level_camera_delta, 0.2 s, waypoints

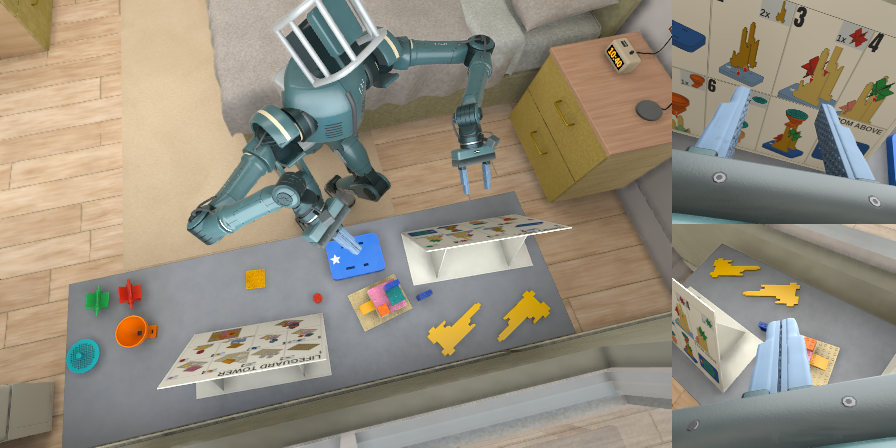R 29 839 263, 68 58 -45, -55 -1 -84, 0. L 398 997 499, 20 57 -79, -97 -1 -25, 55. Base. Camera 1256, -2 93 36, 100 2 0

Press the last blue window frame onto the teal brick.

R499500500500500500505 L500500500 B510523510
